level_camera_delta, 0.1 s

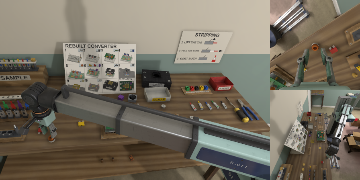R -319 693 489, -1 100 0, -93 -1 36, 37. Base. Camera 753, 6 64 76, 100 -9 0

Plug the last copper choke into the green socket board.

R501523501 B500500500
